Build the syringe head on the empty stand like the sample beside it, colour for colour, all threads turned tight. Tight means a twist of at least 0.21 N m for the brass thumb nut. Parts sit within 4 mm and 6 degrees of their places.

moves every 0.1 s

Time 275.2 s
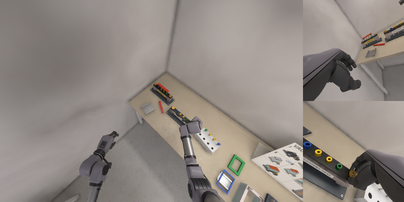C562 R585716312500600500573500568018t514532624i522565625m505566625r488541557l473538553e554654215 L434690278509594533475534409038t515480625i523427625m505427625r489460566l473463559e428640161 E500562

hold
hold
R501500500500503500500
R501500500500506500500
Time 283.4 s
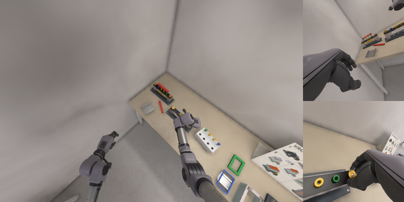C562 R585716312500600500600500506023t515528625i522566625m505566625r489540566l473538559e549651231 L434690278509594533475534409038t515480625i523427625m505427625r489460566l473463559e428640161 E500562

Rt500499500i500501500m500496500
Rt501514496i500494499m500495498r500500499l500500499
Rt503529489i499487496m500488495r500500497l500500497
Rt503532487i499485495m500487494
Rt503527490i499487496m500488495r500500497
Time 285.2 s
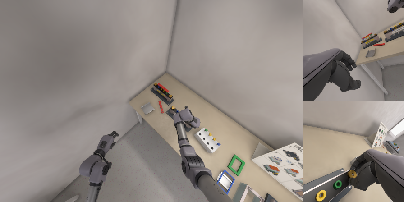C562 R585716313500600500598500478018t511531624i522564624m505564625r488543556l472540551e549648239 L434690278509594533475534409038t515480625i523427625m505427625r489460566l473463559e428640161 E500562

R501500499500508500500t511538481
R501500498500509500500
R501500498499509500500
R501500498499509500500
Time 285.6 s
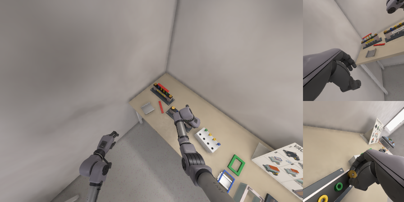C562 R585716313500600500594500467018t510531624i522564624m505565625r488543556l472540551e549647242 L434690278509594533475534409038t515480625i523427625m505427625r489460566l473463559e428640161 E500562

R501500498500510500500t513538481m500481491
R501500498500510500500
R501500498499509500500t515538481
R501500498499506500500
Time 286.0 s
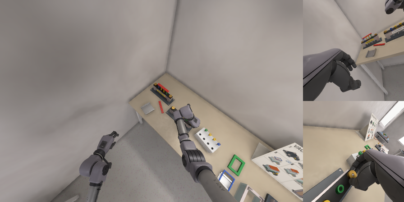C562 R586716313500600500590500457018t510531624i522564624m505564625r488543556l472540551e549645246 L434690278509594533475534409038t515480625i523427625m505427625r489460566l473463559e428640161 E500562

hold
Rt516539481
hold
R500500498500502500500
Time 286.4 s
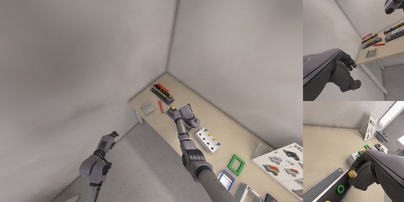C562 R586716313500600500590500456019t512530624i522564624m505564625r488543556l472540551e550645247 L434690278509594533475534409038t515480625i523427625m505427625r489460566l473463559e428640161 E500562

R501500498500506500500
R501500498500510500500
R501500498500512500500
R501500498500512500500
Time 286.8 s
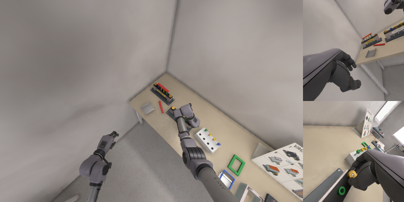C562 R586716313500600500584500446019t512530624i522564624m505564625r488543556l472540551e550643249 L434690278509594533475534409038t515480625i523427625m505427625r489460566l473463559e428640161 E500562

Rt515540480i498483494
R501500498499504500500
hold
hold
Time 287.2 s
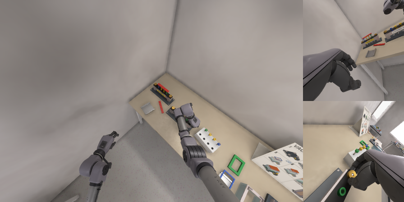C562 R586716313500600500582500443019t514530624i522564625m505564624r488543556l472540551e550642251 L434690278509594533475534409038t515480625i523427625m505427625r489460566l473463559e428640161 E500562

R501500499500506499500
R502499501501511499500i498481493m500484492
R503499502501512500500
R504500502500511500500
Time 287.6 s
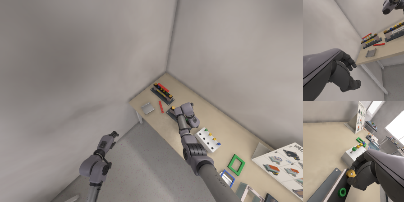C562 R585716312500600500575500434018t515530624i522565625m505561624r488543556l472540551e551641254 L434690278509594533475534409038t515480625i523427625m505427625r489460566l473463559e428640161 E500562

R504499502500508500500
hold
hold
Rt511531487i499485495m500490495
Rt504511497i499495499m500496499
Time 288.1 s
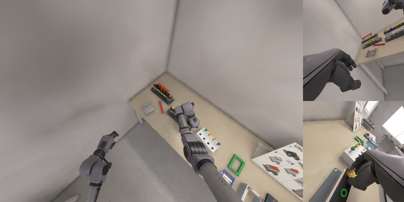C562 R585716312500600499572500431018t514530624i522565625m505561624r488543556l472540551e551639256 L434690278509594533475534409038t515480625i523427625m505427625r489460566l473463559e428640161 E500562

Rt500499500i500501500m500501500
hold
Rt502500500i500501500m500501500
Rt502501500i500501500m500501500
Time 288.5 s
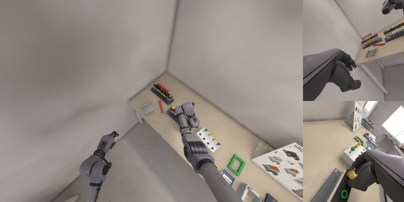C562 R586716312500600500571500430023t512526625i522566625m505563624r488543556l472540551e552639256 L434690278509594533475534409038t515480625i523427625m505427625r489460566l473463559e428640161 E500562

R501500501t502499500i500503500m500503500
Rt502494499i501507500m500508500r500499503l500499502
Rt503492499i501508500m500512500r500499505l501498505
Rt502494500i500505500m500508501r500499506l501498506
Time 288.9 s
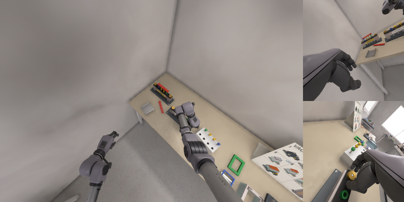C562 R586716312500600500571500430038t515520624i523574625m505573624r488542559l473538554e552639256 L434690278509594533475534409038t515480625i523427625m505427625r489460566l473463559e428640161 E500562

Rt500499500i500501500m500502501r500499506l500499505
Ri500499500r500499505l500500503
Rr500499504l500500502
hold
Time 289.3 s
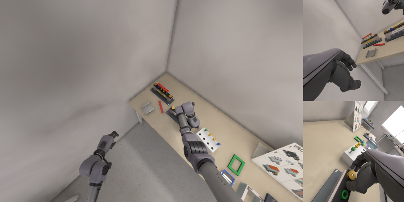C562 R586716312500600500571500430038t515520624i523573625m505573625r489540566l473538559e552639256 L434690278509594533475534409038t515480625i523427625m505427625r489460566l473463559e428640161 E500562

hold
R500496500
R500491500
R500483500
R500477500
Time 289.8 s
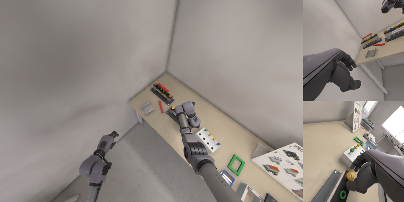C562 R586712312500600500571500430038t515520624i523573625m505573625r489540566l473538559e552640254 L434690278509594533475534409038t515480625i523427625m505427625r489460566l473463559e428640161 E500562

R500477500
R500481500
R500490500
hold
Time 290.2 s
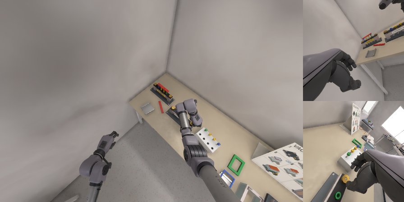C562 R586704312500600500571500430038t515520624i523573625m505573625r489540566l473538559e551642252 L434690278509594533475534409038t515480625i523427625m505427625r489460566l473463559e428640161 E500562

hold
R500500500 B500500501
B500500510
B500500527
B501500546
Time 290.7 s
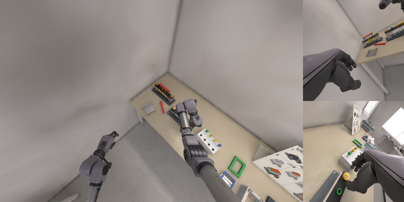C562 R586705311500600500573500432038t515520624i523573625m505573625r489540566l473538559e553642250 L435691273508594533478534409038t515480625i523427625m505427625r489460566l473463559e432641156 E500562

B501500558
B501500561
B501500555
B501500543
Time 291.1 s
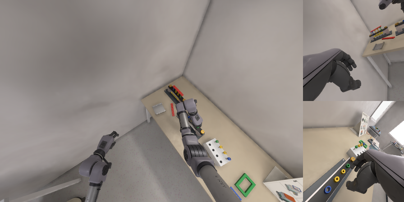C562 R586705312500600500573500432038t515520624i523573625m505573625r489540566l473538559e553642251 L435691274508594533477534409038t515480625i523427625m505427625r489460566l473463559e432641157 E500562

B500500523
hold
hold
hold
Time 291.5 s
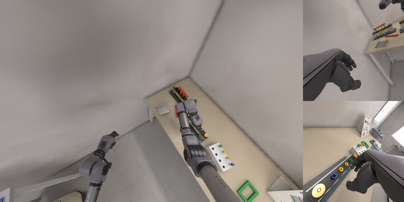C562 R585703309500600500571500430038t515520624i523573625m505573625r489540566l473538559e551641249 L434689274509594533475534409038t515480625i523427625m505427625r489460566l473463559e428639157 E500562

hold
hold
R500500501500497500500
R500500502500492500500
